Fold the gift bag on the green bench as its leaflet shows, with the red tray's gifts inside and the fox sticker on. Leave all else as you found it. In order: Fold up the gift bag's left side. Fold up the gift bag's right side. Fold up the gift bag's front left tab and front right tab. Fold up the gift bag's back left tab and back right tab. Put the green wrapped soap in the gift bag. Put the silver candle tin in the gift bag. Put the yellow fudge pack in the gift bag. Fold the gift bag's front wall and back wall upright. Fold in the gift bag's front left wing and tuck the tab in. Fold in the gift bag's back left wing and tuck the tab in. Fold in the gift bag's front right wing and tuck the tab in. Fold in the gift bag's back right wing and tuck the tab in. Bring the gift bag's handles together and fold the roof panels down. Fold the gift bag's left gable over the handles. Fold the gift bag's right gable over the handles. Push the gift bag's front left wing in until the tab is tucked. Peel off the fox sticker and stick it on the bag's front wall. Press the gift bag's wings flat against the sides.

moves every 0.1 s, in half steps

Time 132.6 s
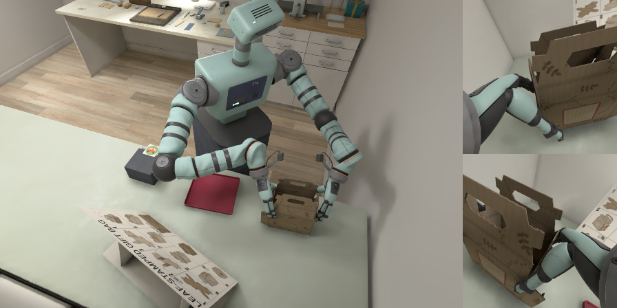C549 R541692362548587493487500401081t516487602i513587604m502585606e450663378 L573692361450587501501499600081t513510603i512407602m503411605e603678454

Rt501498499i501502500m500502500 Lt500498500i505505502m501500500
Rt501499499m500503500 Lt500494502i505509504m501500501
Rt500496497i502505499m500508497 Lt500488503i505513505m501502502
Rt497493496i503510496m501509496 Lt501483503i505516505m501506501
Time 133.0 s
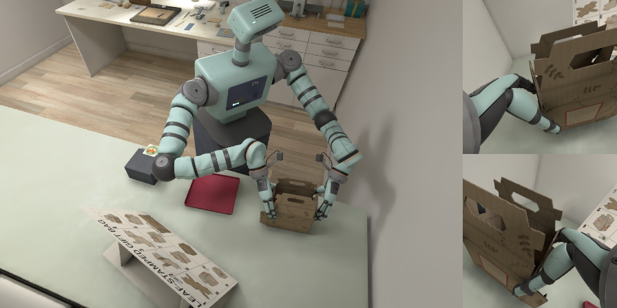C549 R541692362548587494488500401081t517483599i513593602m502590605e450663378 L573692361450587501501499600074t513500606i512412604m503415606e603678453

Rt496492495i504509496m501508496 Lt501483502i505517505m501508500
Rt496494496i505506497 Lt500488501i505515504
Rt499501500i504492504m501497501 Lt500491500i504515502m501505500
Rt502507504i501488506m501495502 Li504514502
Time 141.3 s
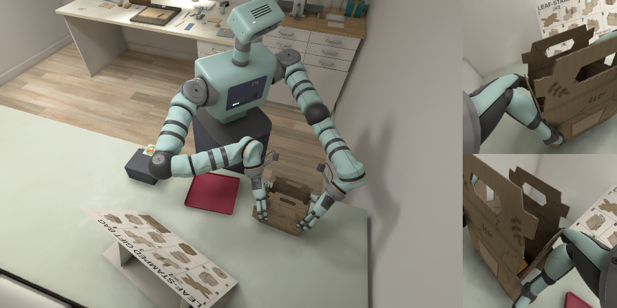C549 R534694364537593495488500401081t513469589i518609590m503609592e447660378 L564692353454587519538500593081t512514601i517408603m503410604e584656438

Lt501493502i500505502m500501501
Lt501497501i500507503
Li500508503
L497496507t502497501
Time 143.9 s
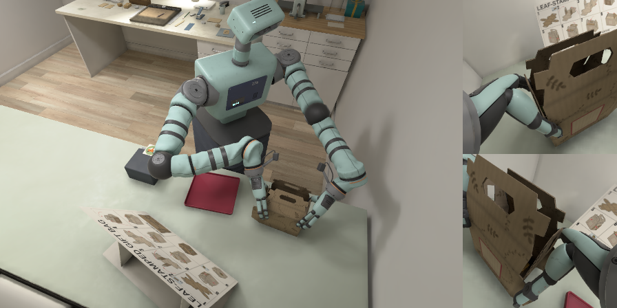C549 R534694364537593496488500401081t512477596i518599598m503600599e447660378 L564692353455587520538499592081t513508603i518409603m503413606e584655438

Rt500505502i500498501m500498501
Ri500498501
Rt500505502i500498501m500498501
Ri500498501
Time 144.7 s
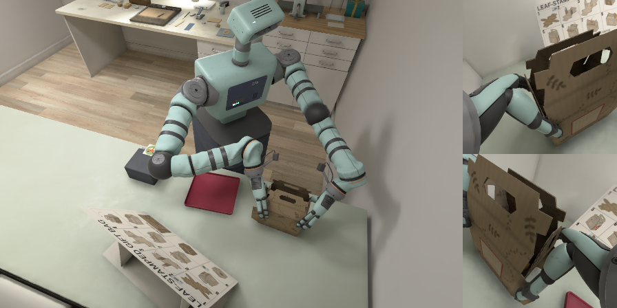C549 R534694364537593495488500401081t512483599i517595600m503596601e447660378 L564692353454587519538499593081t514509603i518409603m503414606e584656438

Rt501507503i500496502
Rt501508503i500496502m500497501
Rt501509503i500496502m500497501
Rt501507502 L505498509499494502500
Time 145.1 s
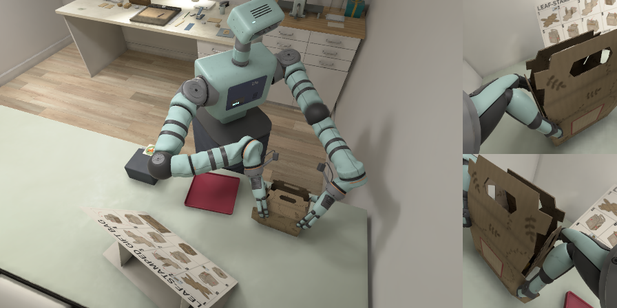C549 R534694364537593496488500401081t511486601i517590603m503593602e447660378 L564692353454587519537499593081t513509603i517409603m503413606e584656438

Rt501503501i501500500m500499501 L512498516499484502500
Rt501499500i500502499m500501500 L520498524498478499500
Rt501497499 L523498528498478499500
Rt501497499m500500501 L523498526499476502500
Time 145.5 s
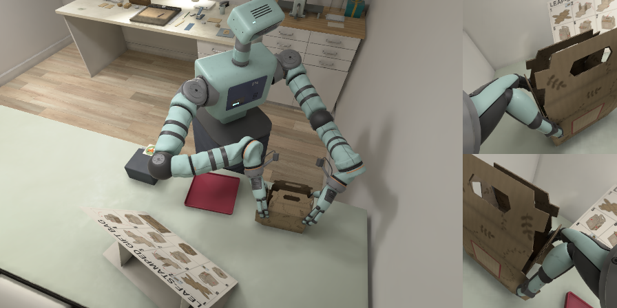C549 R535694364537593495488500401081t512486601i518592602m503593603e447660378 L568692357452587511522500598081t514509603i518409603m504414606e594670445

Ri500503499m500503499 L522498525499476502500
Rt500497499i500504498m500504498 L520498524500476500500
L520498524500478500500t497492501
Rm500502499 L514498517499486502500
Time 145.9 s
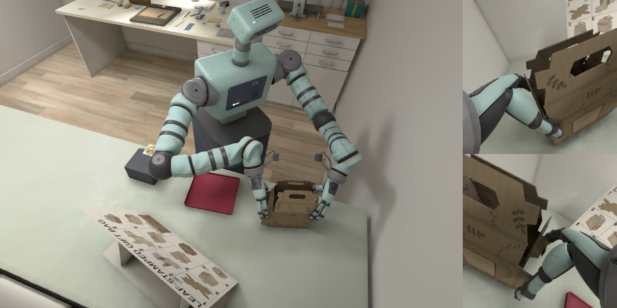C549 R534694364537593495488500401081t513483600i518596600m503597601e447660378 L572692361451587502505500600081t514509603i518409603m504414606e601677452

hold
hold
L499498502
hold
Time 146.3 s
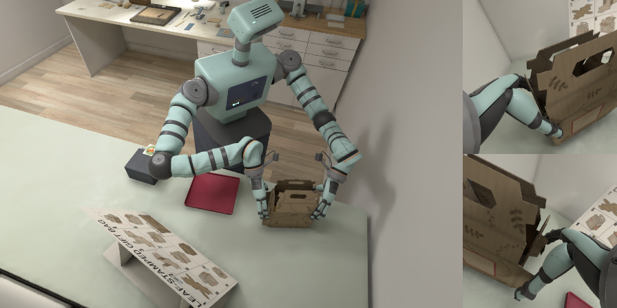C549 R534694364537593495488500401081t513483599i518597600m503597601e447660378 L572691361450587502504500600081t514509603i518409604m504414606e602678453

hold
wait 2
R492496488500496500500
R486496472500492500500
R490496474500494500500
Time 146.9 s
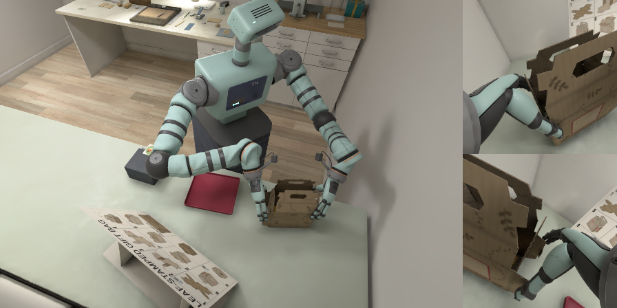C549 R533694361537593497491500400081t513483599i518596600m503597601e444660379 L572691361450587502504500600081t514509603i518409604m504413606e602678453

R496496479
R504496482
R507496484 L500496504
R508496486
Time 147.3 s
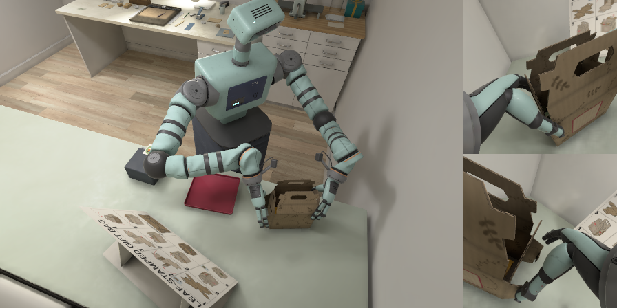C549 R533694356537593497492500400081t511481599i518596600m503597601e444660379 L572691361450587502503500600081t515509603i516409603m503414606e602678453

R512496488t502501501 Lt494491500i502514504
R513496490
R514498493t504502501
R520498496t504504502
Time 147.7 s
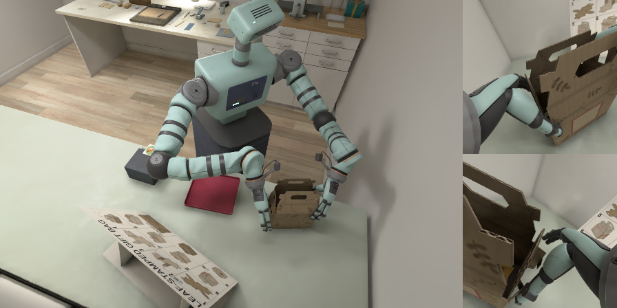C549 R536694353537593497492500400081t510480598i518596600m503597601e446660378 L572692361450587501503500600081t514507603i517410604m503414606e602678453

R522496499t505504502
R514496502t506505502
hold
Rt509506502
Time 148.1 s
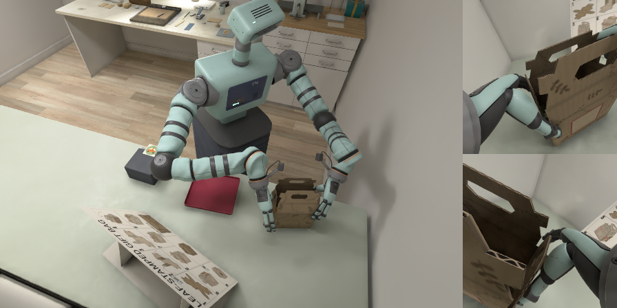C549 R538694353537593497493500400081t508481598i518596600m503597601e449661378 L573691361450587501503500600081t512508603i517410604m503414606e602678453

Li501514504
Rt509506503
R504498500
R506498501t510505503 Li501513503m501504500
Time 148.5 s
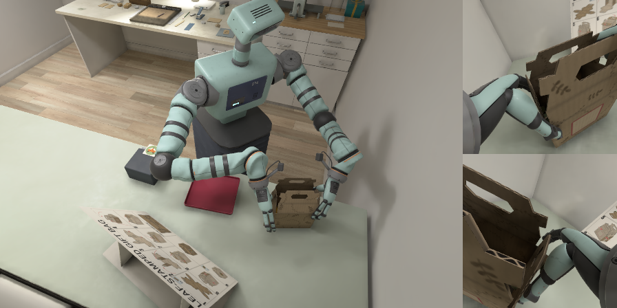C549 R538694353537593497493500400081t507481598i518596600m503597601e449661378 L573691361450587501503500600081t512509602i517410604m503415606e602678453

Rt512506503
Rt513506503
Rt514507503
Rt515507503 Lt499491502
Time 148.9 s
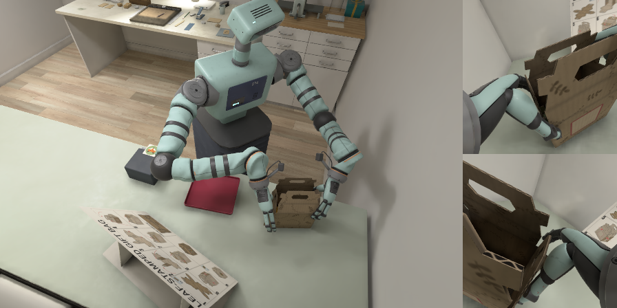C549 R539694353537593498493500400081t508481598i518596600m503597601e449661378 L573691361450587501503500600081t511509602i517413604m503414606e602678453

Rt516508503
R500496504t516508503
R488496521500502500500 Lt501492501i502511503m500506501
R478498540
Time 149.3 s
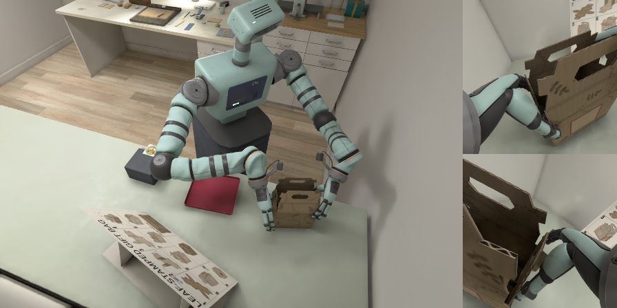C549 R537694355537593498494500400081t514485600i518596600m503597601e448661378 L573691361450587502503500600081t510508603i517412604m503413606e602678453

R478498545
R484498541t507500499
R491498531t502498499
R496498523500500500500t494495499
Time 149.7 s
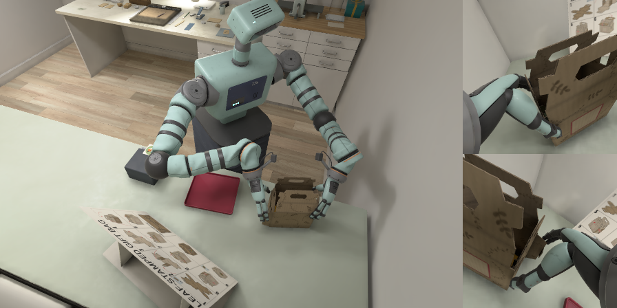C549 R533694362537593497493500400081t525488601i518596600m503597601e445660379 L572691361450587502504500600081t512508603i519411604m504413606e602678453

R499498522t489494499
R501498522t490495499 Lt501492501i499512503
R505496524
R508496521t497499499i500499501
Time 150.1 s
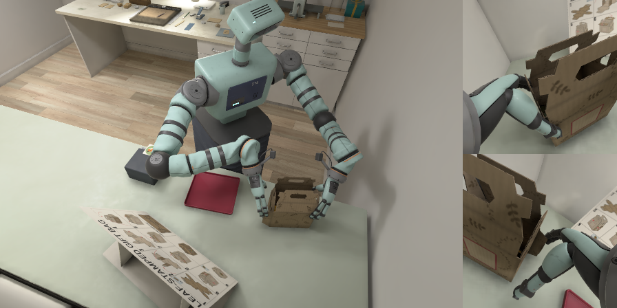C549 R534695367537593497493500400081t514483600i517598599m503597601e446661379 L572691361450587502505500600081t512508603i519412604m504414606e602678453

R511498520
R513498519i501496502
R515496515i502495503
R517496512i502495503 Lt503492501
